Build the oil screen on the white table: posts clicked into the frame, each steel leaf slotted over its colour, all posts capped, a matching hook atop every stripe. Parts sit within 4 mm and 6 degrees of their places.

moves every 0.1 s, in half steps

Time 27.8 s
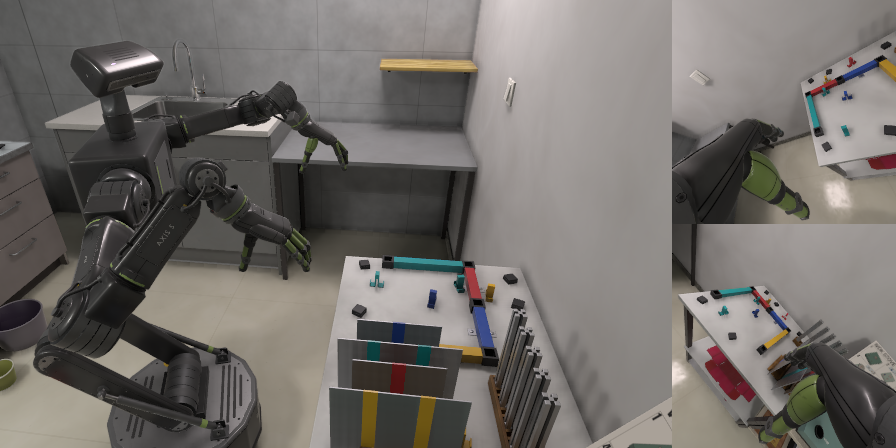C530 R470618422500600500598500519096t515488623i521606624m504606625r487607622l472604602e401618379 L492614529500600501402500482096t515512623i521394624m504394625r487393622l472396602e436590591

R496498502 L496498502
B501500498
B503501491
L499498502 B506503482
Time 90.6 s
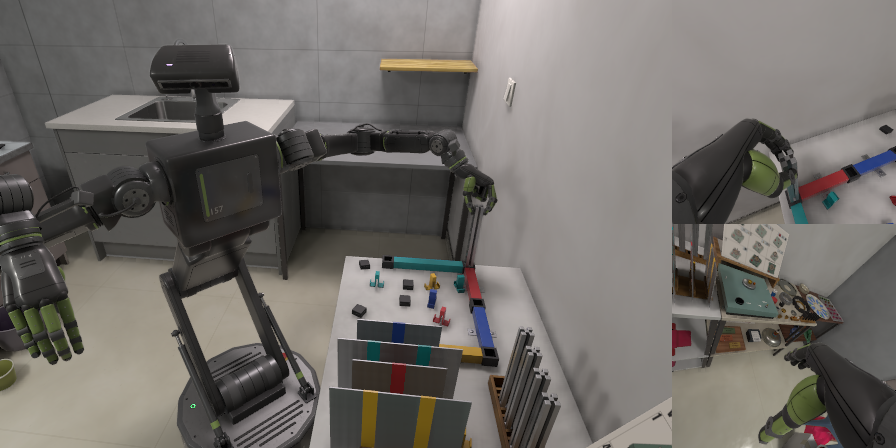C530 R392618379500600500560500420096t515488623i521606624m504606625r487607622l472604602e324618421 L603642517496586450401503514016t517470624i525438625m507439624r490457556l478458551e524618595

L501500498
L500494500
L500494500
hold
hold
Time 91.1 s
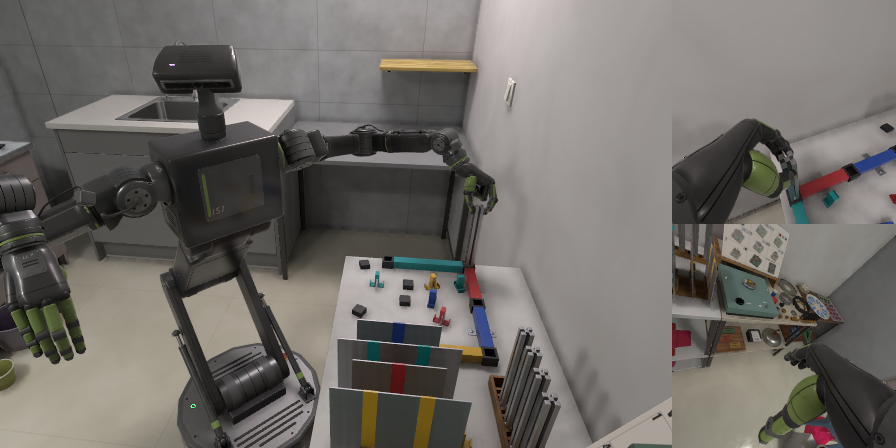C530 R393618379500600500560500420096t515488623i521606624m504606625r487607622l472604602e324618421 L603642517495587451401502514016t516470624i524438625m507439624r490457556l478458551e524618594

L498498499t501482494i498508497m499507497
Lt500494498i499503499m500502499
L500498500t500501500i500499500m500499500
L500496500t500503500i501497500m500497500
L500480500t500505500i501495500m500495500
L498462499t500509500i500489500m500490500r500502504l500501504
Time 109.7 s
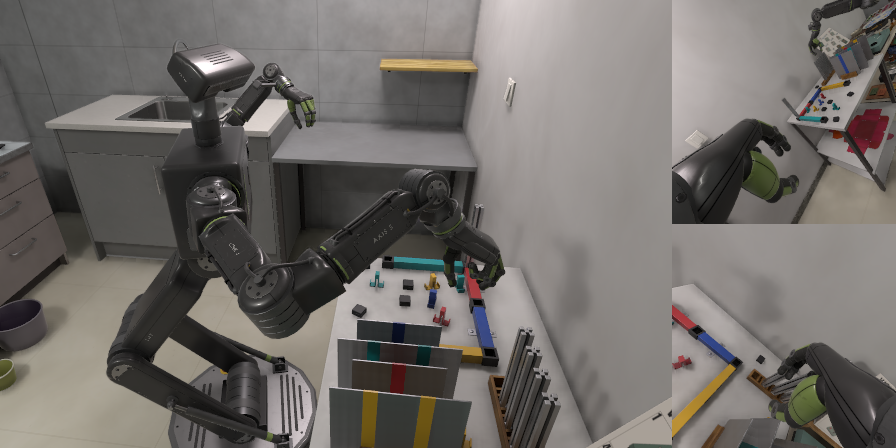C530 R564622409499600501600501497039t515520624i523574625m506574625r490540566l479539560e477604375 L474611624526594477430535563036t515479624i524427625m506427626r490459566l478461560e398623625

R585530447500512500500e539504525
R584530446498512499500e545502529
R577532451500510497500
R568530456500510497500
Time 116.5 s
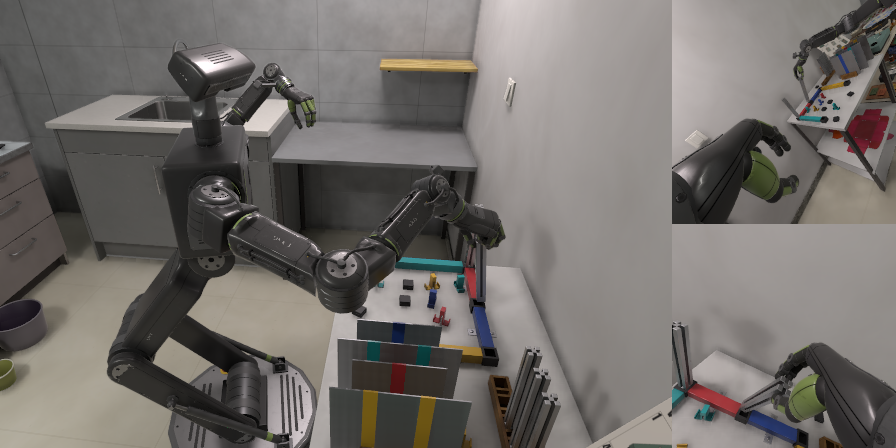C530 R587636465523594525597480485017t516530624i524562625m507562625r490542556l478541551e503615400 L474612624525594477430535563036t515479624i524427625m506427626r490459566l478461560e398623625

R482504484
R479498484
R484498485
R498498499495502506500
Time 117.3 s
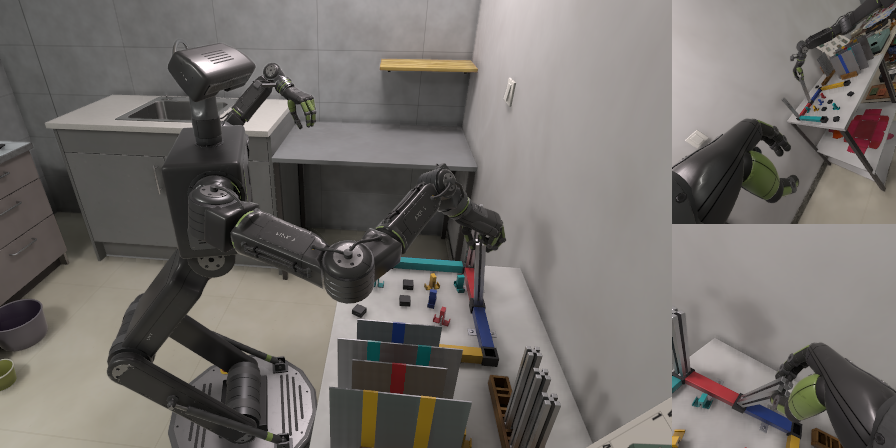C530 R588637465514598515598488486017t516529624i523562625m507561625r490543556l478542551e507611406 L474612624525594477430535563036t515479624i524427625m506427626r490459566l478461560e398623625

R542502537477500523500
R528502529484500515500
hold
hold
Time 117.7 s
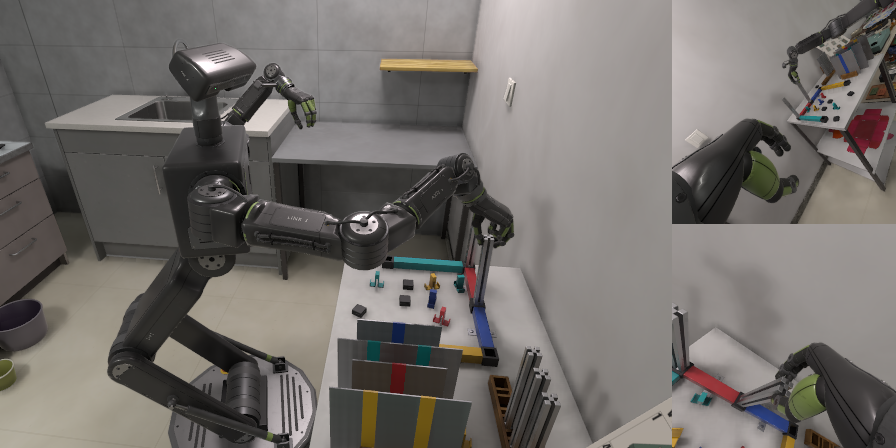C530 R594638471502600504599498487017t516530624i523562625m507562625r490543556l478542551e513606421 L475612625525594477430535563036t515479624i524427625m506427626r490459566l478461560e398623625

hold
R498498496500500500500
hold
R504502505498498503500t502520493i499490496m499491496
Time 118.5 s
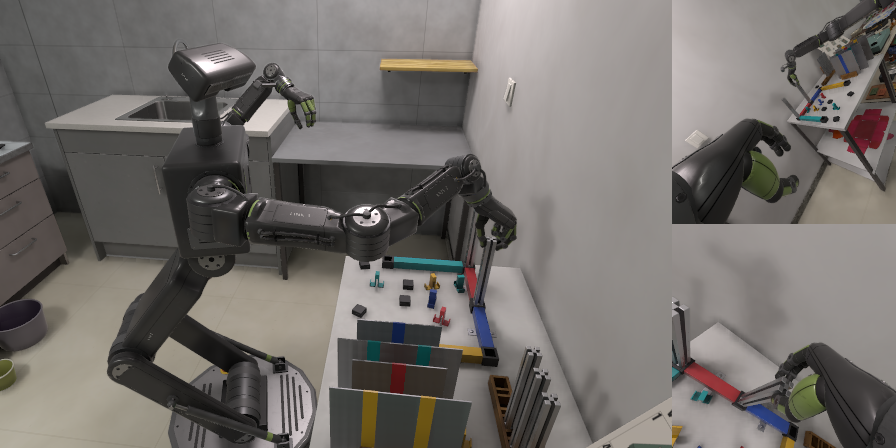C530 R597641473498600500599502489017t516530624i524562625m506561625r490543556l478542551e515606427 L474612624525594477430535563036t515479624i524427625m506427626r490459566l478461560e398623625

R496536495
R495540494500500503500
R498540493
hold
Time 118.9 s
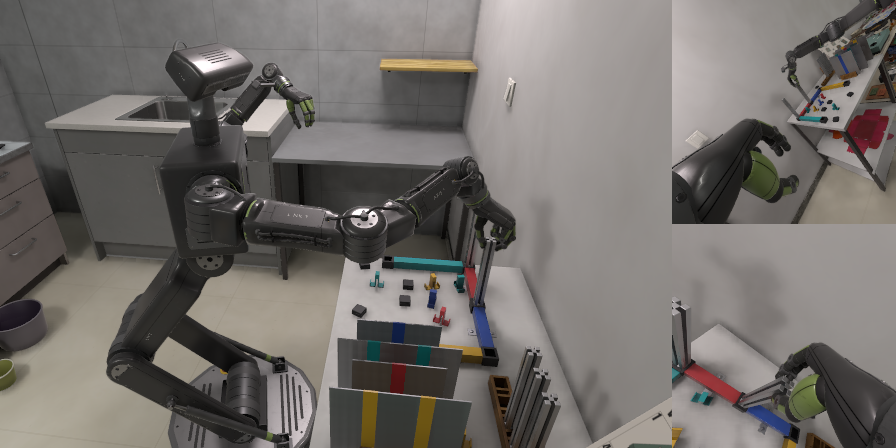C530 R597641473499600501599501490016t515530624i523562625m506561624r490543556l478542551e515607427 L473611624526594477430535563036t515479624i524427625m506427626r490459566l478461560e398623625

hold
R499540494
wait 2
R499538494
R499524494
R499508494
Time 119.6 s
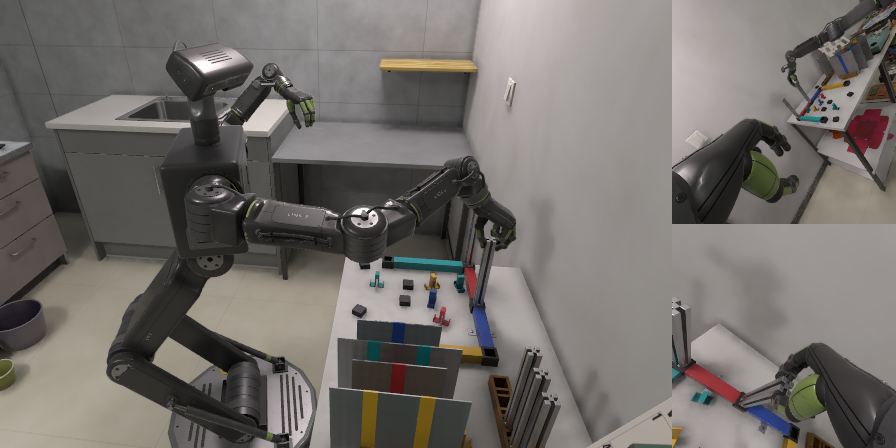C530 R597641473498600501599502490017t516530624i523562625m506561624r490543556l478542551e515607427 L474612624526594477430535563036t515479624i524427625m506427626r490459566l478461560e398623625

R499498494
R498492496
hold
hold
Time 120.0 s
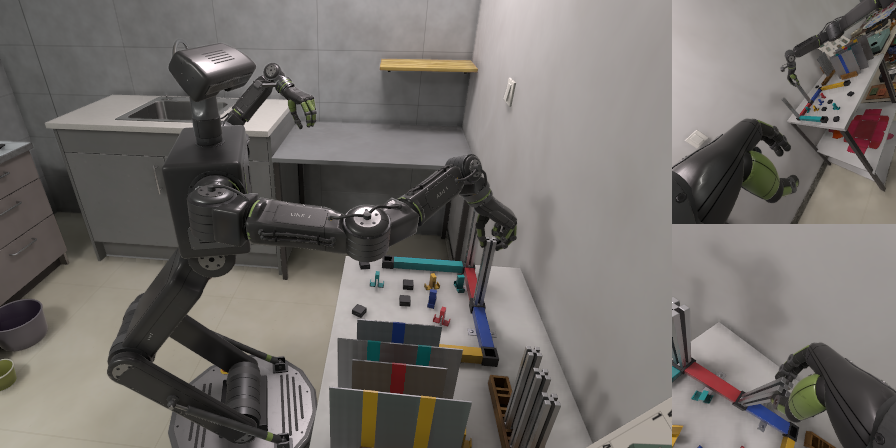C530 R597641473497600500599503490017t516529624i523562626m506561625r490543556l478542551e515606428 L475612624525594477430534563036t515479624i524427625m506427626r490459566l478461560e398623625

hold
R496496495t501512497i500494498m500495498
R498498496t500499500i500499500m500499500
Rt500498500i500502500m500502500
R497494498t499496500i499504500m500504500
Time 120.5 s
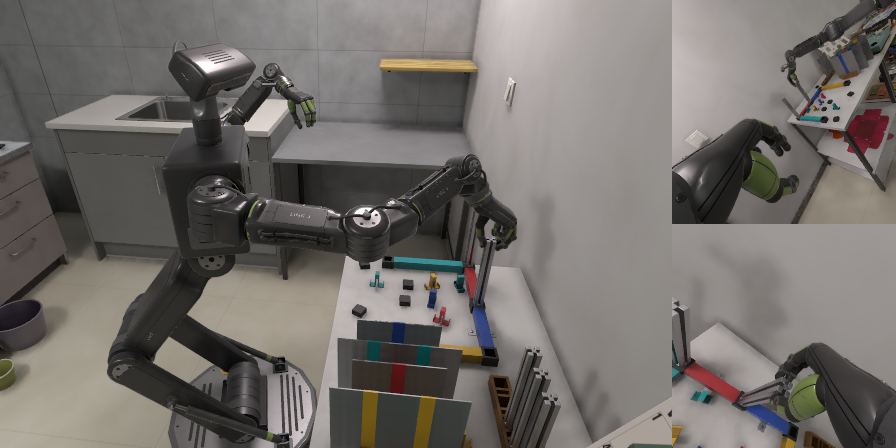C530 R597641473497600500599503489020t516527625i523563626m506562625r490543556l478542551e515606427 L474612624526594477430535563036t515479624i524427625m506427626r490459566l478461560e398623625

R497478498t499491500i500512500m500512500r500499502l500499501
R497462498t499491500r500498506l501498505
R498454493t500495500i501507500r500499504l500499503
R496454485t500499500m500502500r500497504l501498506
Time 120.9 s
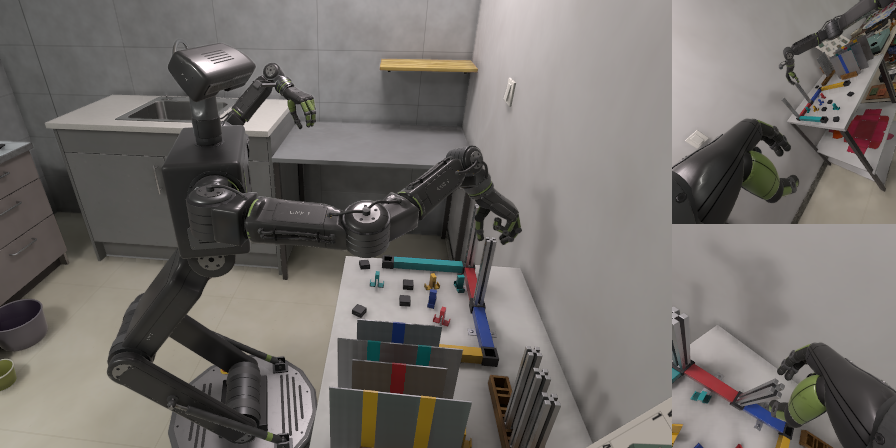C530 R597634472497600500599503489039t515519625i523574626m506573625r490541560l478540554e515603428 L474612624526594477430535563036t515479624i524427625m506427626r490459566l478461560e398623625

R495464461r500499505
R490474434e486486449
R488486410501502498500l500500502 Le504504501
R486492396r500500502
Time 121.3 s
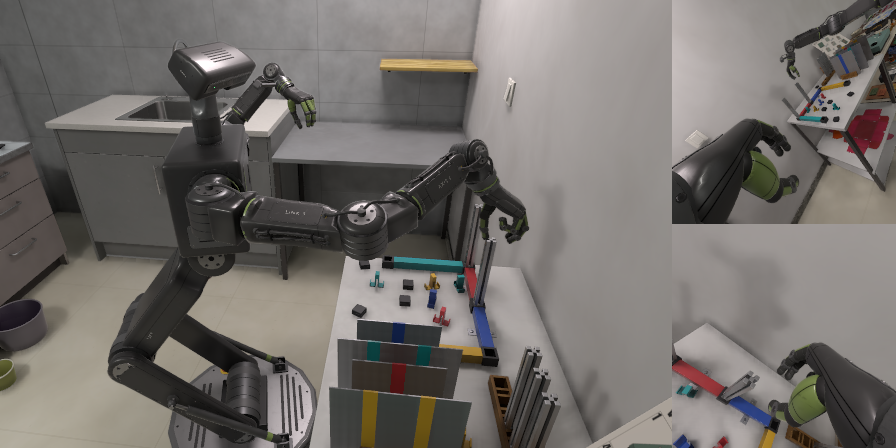C530 R595628460498600501599502489039t515520625i524574626m506574625r490540565l479539558e512601418 L474612624526594477430535563036t515479624i524427625m506427626r490459566l478461560e398623625

R484500392l500500501
R485498394500502500500r500500501
R485502394
R485502394e463504437
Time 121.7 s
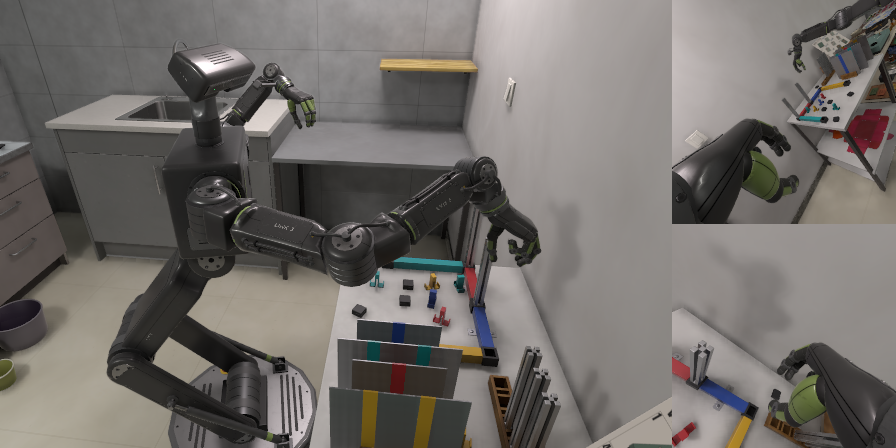C530 R592629438498600501599502488039t515520625i524574626m506574625r490540566l478539559e506604404 L474611624526594477430535563036t515479624i524427625m506427626r490459566l478461560e399624625

R484502392501502498500e462500441
R484500392e463500447
R484502392
R485500394
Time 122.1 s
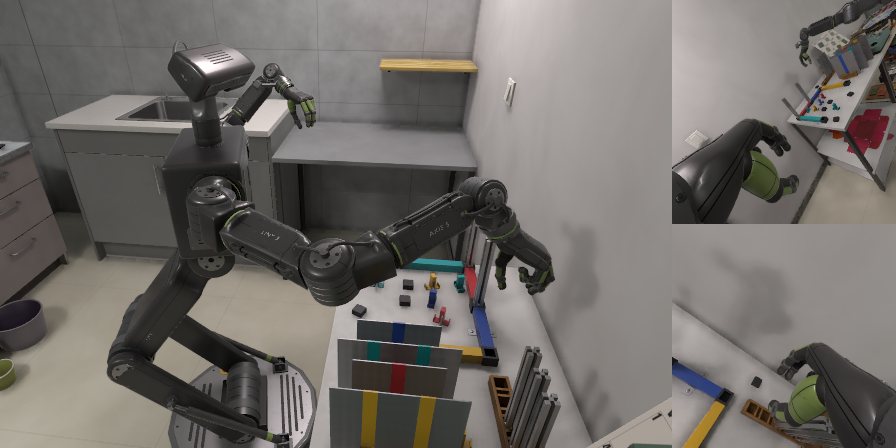C530 R589630415499600501599501487039t515520625i524574626m506574625r490540566l478539559e497604392 L474612624526594477430535563036t515479624i524427625m506427626r490459566l478461560e399624625

R485502394498502499500
R484504395
R485506401500502500500
R486508412
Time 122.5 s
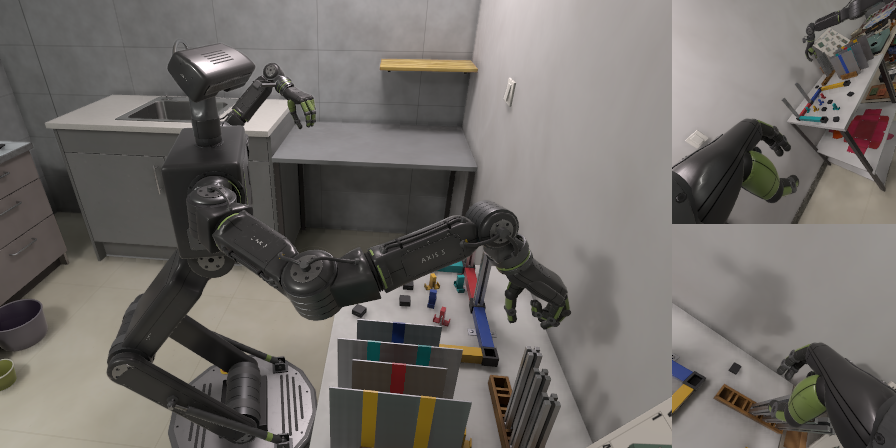C530 R587631393499600501599501486039t515520625i524574626m506574625r490540566l478539559e491605385 L474611624526594477430535563036t515479624i524427625m506427626r490459566l478461560e399624625

R490512434
R493514457
R497510480
hold
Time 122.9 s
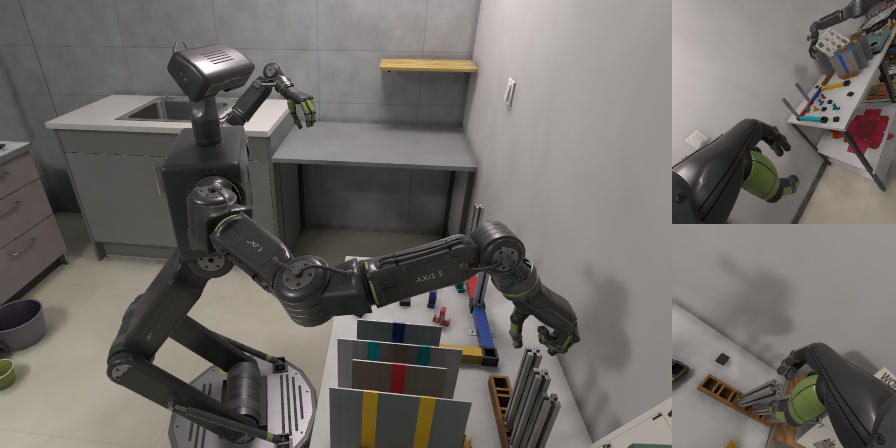C530 R585634382500600501599501486039t515520625i524574626m506574625r490540566l478539559e489606384 L474611624526594477430535563036t515479624i524427625m506427626r490459566l478461560e399624625

hold
hold
hold
hold
R499498502
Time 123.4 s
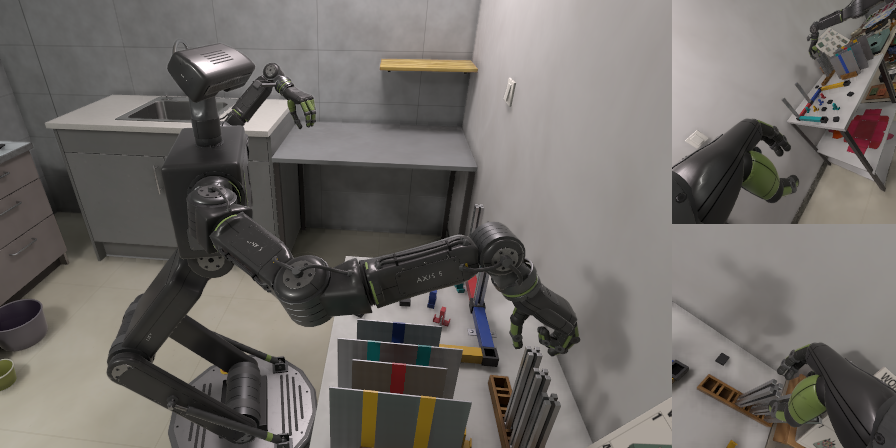C530 R585634383500600501599501486039t515520625i524574626m506574625r490540566l478539559e489606384 L474611624526594477430535563036t515479624i524427625m506427626r490459566l478461560e399624625

hold
R499498502
hold
hold
R498518499500500497500t500506500i500493500m500495500
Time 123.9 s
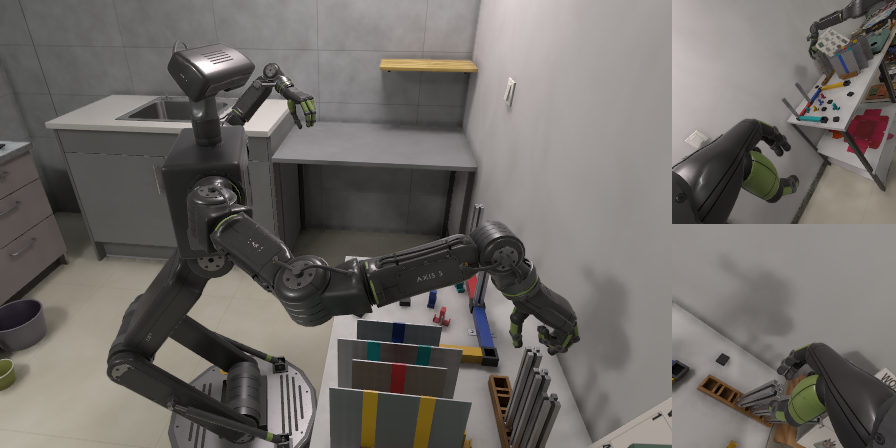C530 R585633383500600501599501486039t515520625i524574626m506574625r490540566l478539559e489606384 L474611624526594477430535563036t515479624i524427625m506427626r490459566l478461560e399624625

R497536500
R498536499i500493500m500495500
R500524500t500505500i500493500m500495500e500502497
Rt500504500i500493500m500495500
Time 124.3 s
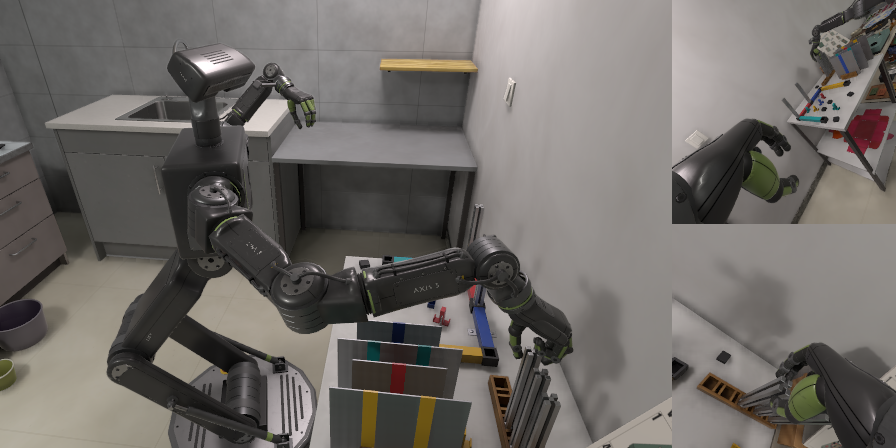C530 R586641383500600501599500486026t515526625i524566626m506568625r490540566l478539559e487608382 L474611624526594477430535563036t515479624i524427625m506427626r490459566l478461560e399624625

R497502500t500505500i500493500m500495500
Rt499500500i500497500m500495500
Rm500495500
Rt500506498i499495498m500498499
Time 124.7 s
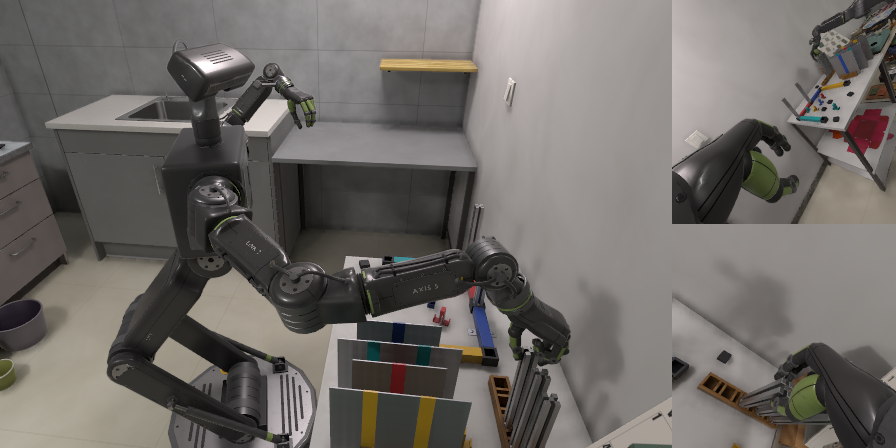C530 R585641383501600501599499486021t515526625i524561626m506562626r490540566l478539559e487608382 L474611624526594477430535563036t515479624i524427625m506427626r490459566l478461560e399624625

Rt501514497i499493498m500497498r500501498l500500498
Rt502520494i498491497m500495497r500500497l501500497
R498498499t502520494i498490497m499493497
R498490499r500500497l501501497
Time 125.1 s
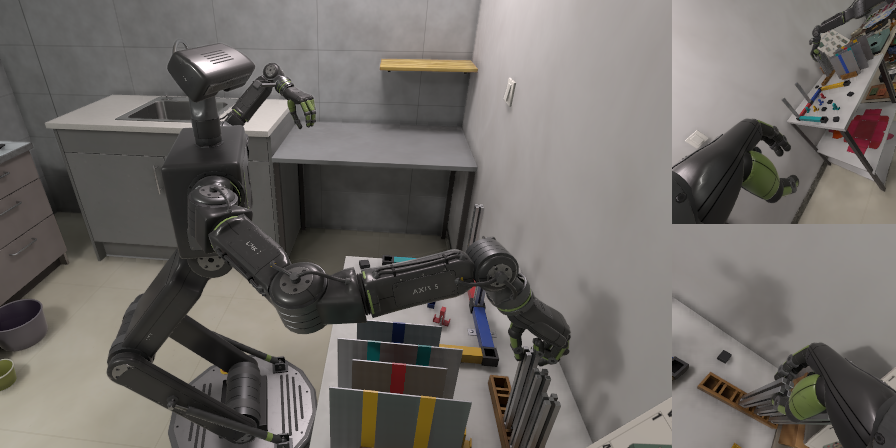C530 R585641383501600501599499486018t515529624i524561626m507563625r490540563l479539557e487608382 L474611624526594477430535563036t515479624i524427625m506427626r490459566l478461560e399624625

R500480500m499492497r500500497
R500466500i498488496l501501498
R498456503501500498500t503518495r500500497l500500498
R496450515504500495500
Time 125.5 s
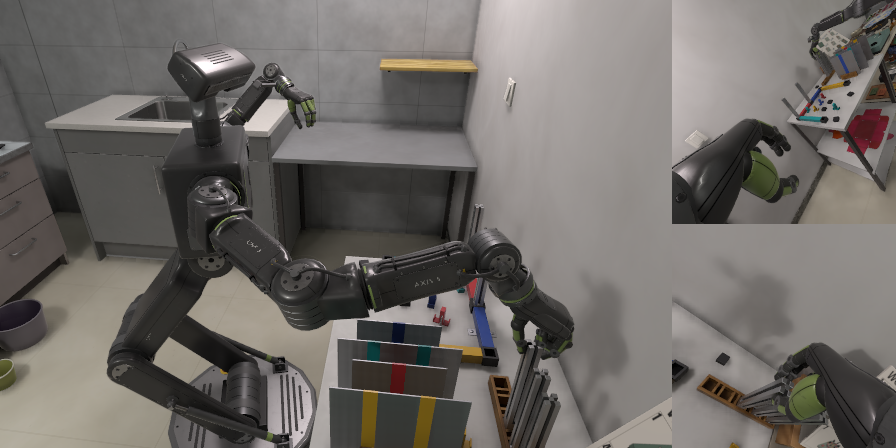C530 R585635383501600501599499486018t515529624i524561626m506562625r491540560l479540554e488606383 L474611624525594477430534563036t515479624i524427625m506427626r490459566l478461560e399624625

R495454529508498493500i498489496r500501497l500500498
R491468548510498490500
R489482567511500488500
R488492582515500486500m500493497r499501498l500501499
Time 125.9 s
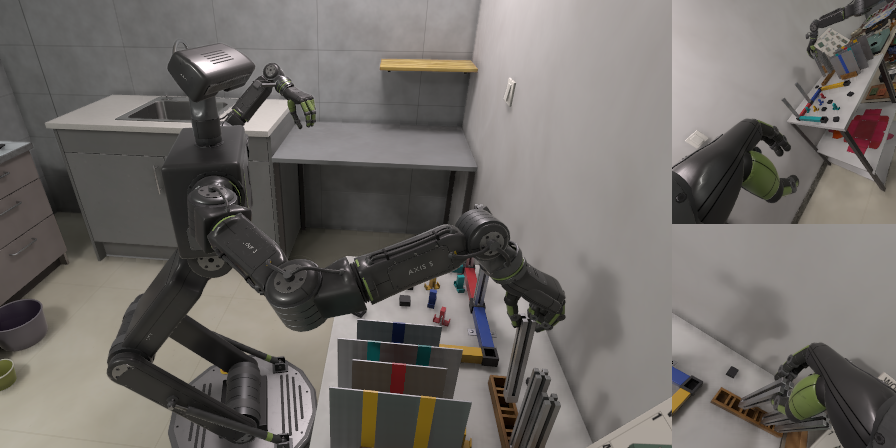C530 R584629393508599508599493486018t515529624i524560626m506562625r491541558l479540552e485606381 L474611624525594477430534563036t515479624i524427625m506427626r490459566l478461560e399624625

R487496590516500485500
R486500592516500485500e480508487
R488502589516498485500e489504492
R489508574514498488500r500502499l500501499
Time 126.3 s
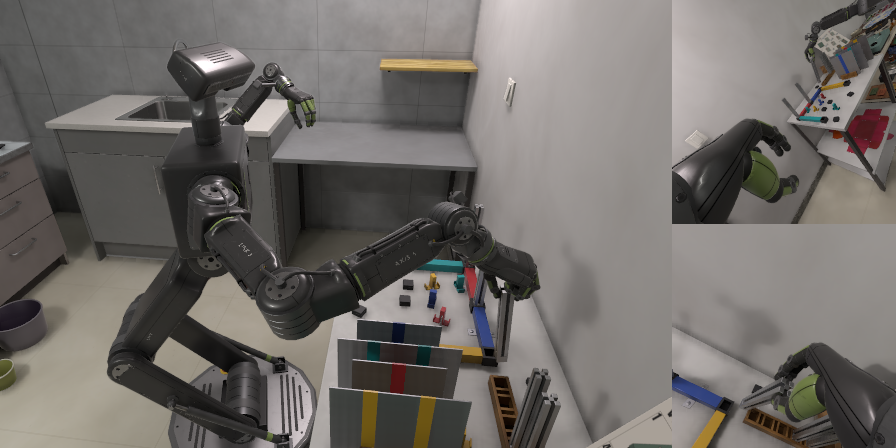C530 R582629413519596519598484485018t515529624i524560626m506562625r490541556l478541552e482608378 L474611624526594477430534563036t515479624i524427625m506427626r490459566l478461560e399624625

R491512556510500490500
R495510534508500493500
R497510518505498496500
R498504506
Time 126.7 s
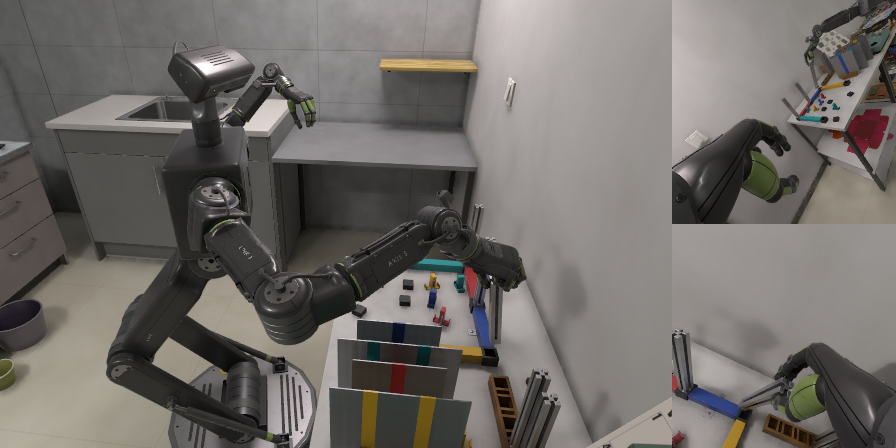C530 R581631422523594524597480484018t515529624i524560626m506562625r490543556l478542551e481610378 L474611624526594477430535563036t515479624i524427625m506427626r490459566l478461560e399624626

R497500500501500498500
hold
hold
hold
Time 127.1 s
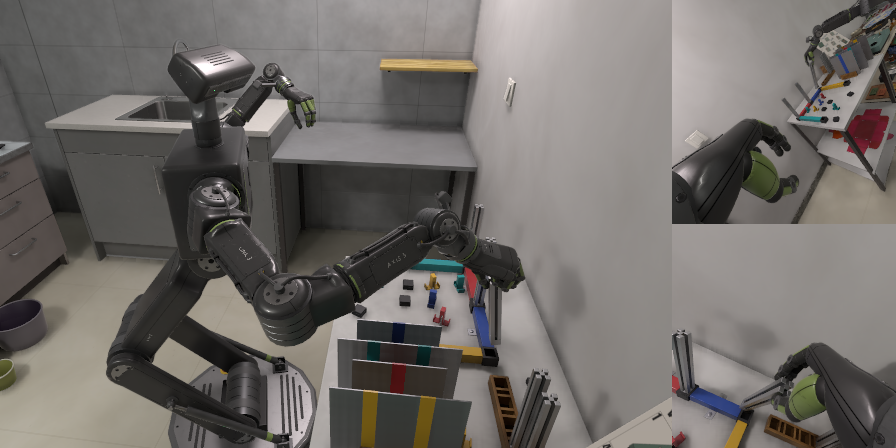C530 R581632422524594525597480484018t515529624i524560626m506562625r490543556l478542551e481610378 L474611624526594477430535563036t515479624i524427625m506427626r490459566l478461560e399624626

hold
R500498497
hold
hold
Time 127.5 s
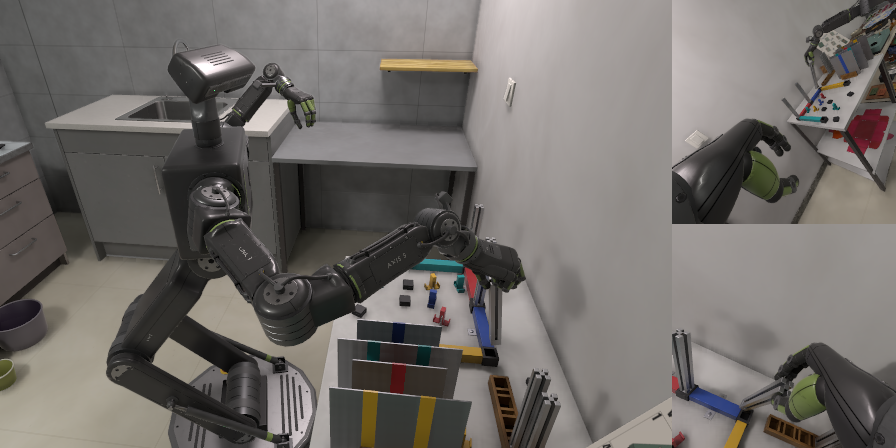C530 R581632422524594525597480484018t515529624i524560626m506562625r490543556l478542551e481610378 L474611624526594477430535563036t515479624i524427625m506427626r490459566l478461560e399624626

hold
R495506496500504500500
R494516495502508501500
R493522492502510501500
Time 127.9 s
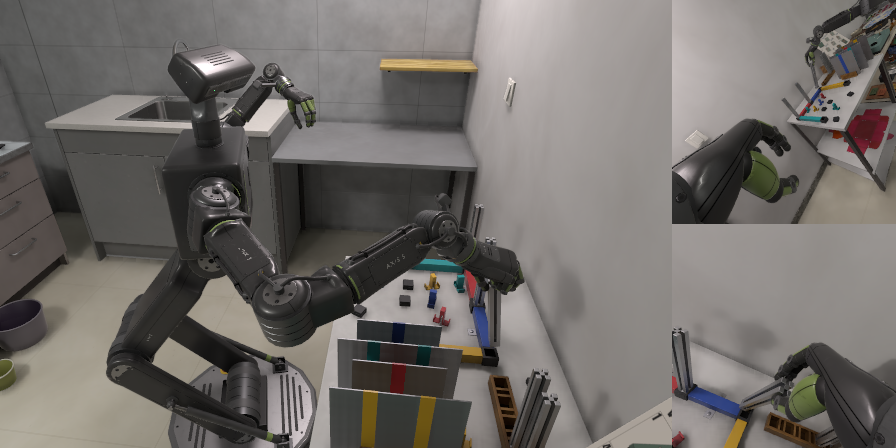C530 R581634422524594524596480481018t515529624i524560626m506562625r490543556l478542551e480611377 L474612624526594477430535563036t515479624i524427625m506427626r490459566l478461560e399624626

R493520492502510501500
R487514490
R482506487
R481502485498498499500
